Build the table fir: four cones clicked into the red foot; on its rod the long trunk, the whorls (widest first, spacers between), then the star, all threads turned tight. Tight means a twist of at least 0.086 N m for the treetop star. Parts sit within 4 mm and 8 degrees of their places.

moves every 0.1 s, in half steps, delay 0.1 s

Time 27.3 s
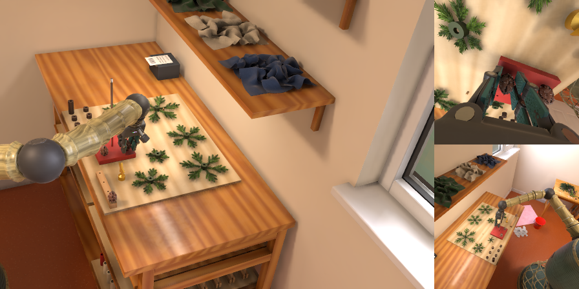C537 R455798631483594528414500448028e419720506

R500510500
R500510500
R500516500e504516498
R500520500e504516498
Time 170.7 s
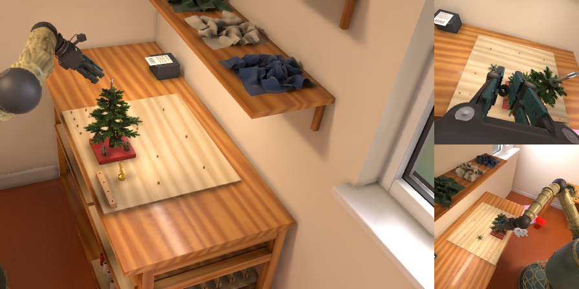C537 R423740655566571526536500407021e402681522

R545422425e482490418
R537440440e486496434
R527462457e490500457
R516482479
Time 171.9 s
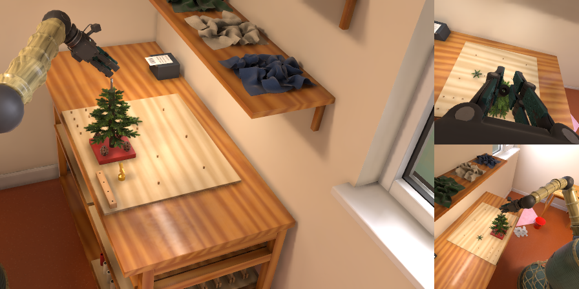C537 R439722636566571525536500407021e399680501

R504510501e504506501
R500512500e504506501
R500514500
hold
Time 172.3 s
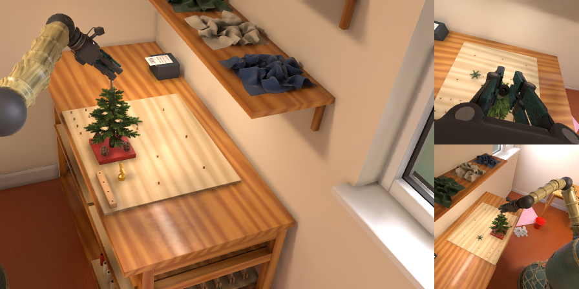C537 R441724636566571525536500407021e400682501

hold
hold
R499524502
R500548500e511516502
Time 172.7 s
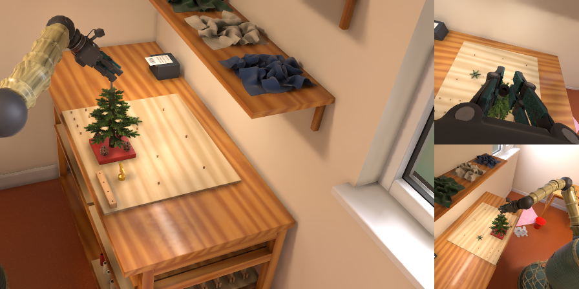C537 R442725636566571526536500407021e400682501

R500552500e514520502
R500542500e511516502
R497524500e506510502
hold
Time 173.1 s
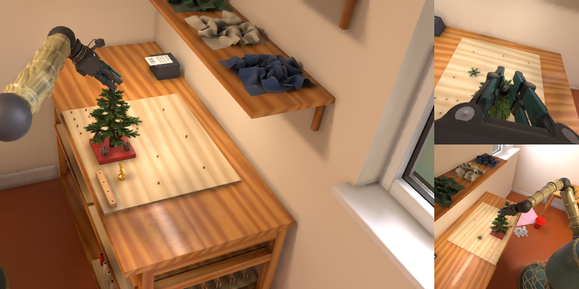C537 R442735636566571525536500407021e403686502

R500500500
hold
R500500500500500500515
hold
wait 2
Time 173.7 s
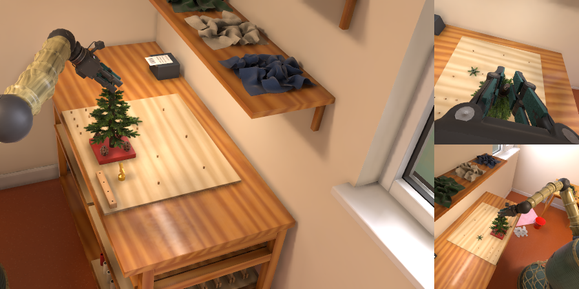C537 R442736636566571526536500407021e403686501

hold
hold
hold
hold
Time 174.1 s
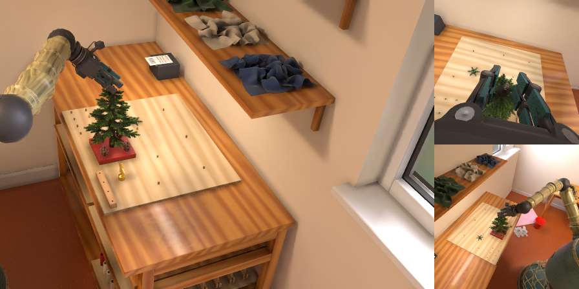C537 R442736636566571526536500407036e403686501

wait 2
R478476494
R458454487500500500503
R451452489500502500500e480472493
R458470506500504500500e488480514
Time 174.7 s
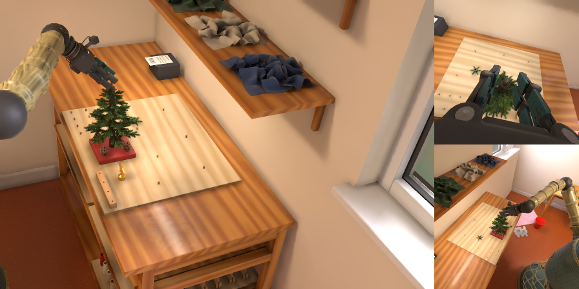C537 R436730634566570526536500407039e400683500

R462494544499510502500e494474558
R458514578499516502500e497472604
R467538598498520499500e503482630
R485560602498520499500e507500637
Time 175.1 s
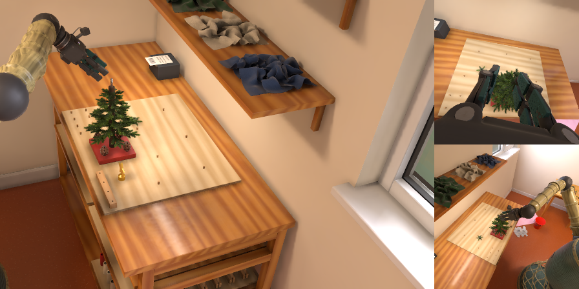C537 R427730645568571519527500404039e399678511

R510580589500518500500e514520627
R525592578501518498500e518536612
R538598566501516498500e520548598
R548600558500516500500e521556588
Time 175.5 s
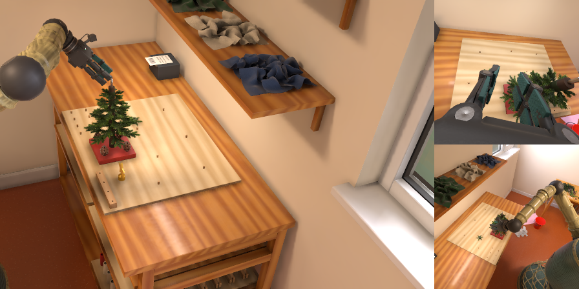C537 R430748664570571509513500401039e401681539

R557600550500516500500e521560579
R561602546501516498500e519564575
R562602544501516498500e516570573
R564600543501516498500e513574573
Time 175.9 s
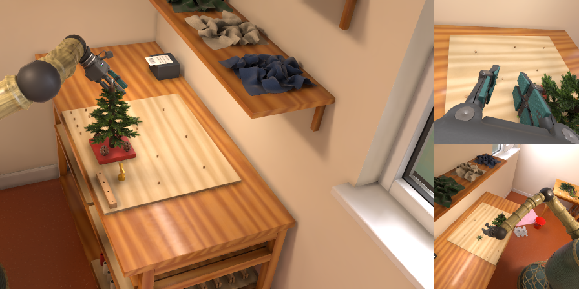C537 R442770675570571500500500400039e405694558

R559600542501516498500e510576570
R551600536501514498500e507574565
R534586525501508498500e506562548
R518568513500504500500e506548527
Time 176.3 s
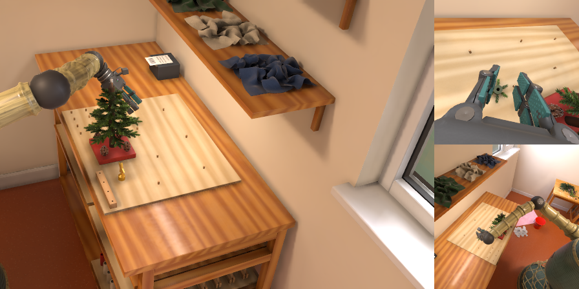C537 R454791684570571492488500401039e407710574

R509538502
hold
hold
R500498500
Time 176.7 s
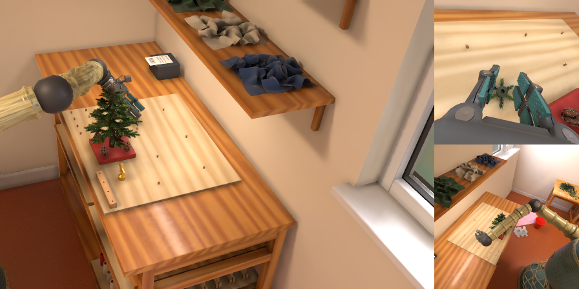C537 R456798685570571491487500401039e408717577

hold
R500504500
R499508502501500498500
R499512502
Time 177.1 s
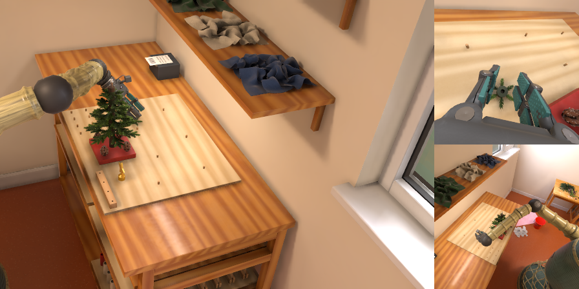C537 R456799685570571491487500401039e408717577

R500512500
R498512499
R498510499
hold
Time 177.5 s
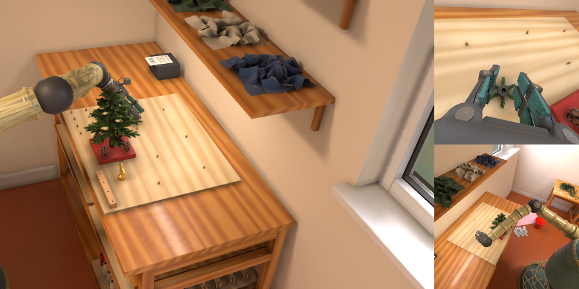C537 R456801685570571491487500401039e408718578

hold
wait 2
R500500500500500500461
hold
hold
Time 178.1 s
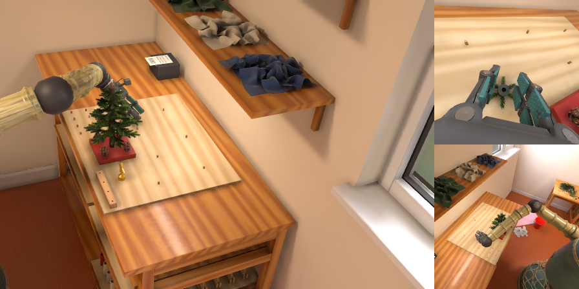C537 R456802685570571491487500401033e408718578

hold
hold
hold
R498466499e499486492
R497432497e495466485
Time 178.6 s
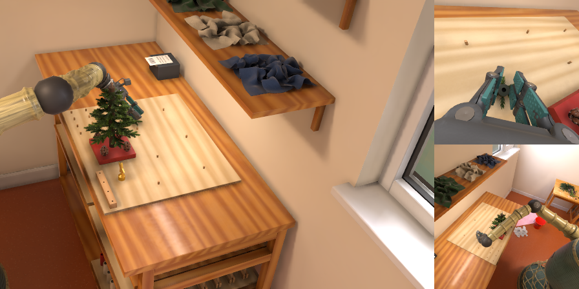C537 R456801685570571491487500401023e408718578

R488404484500502500500e491446474
R477396472500504500500e489436464
R471392461e489430455
R466394457499506502500e487432454
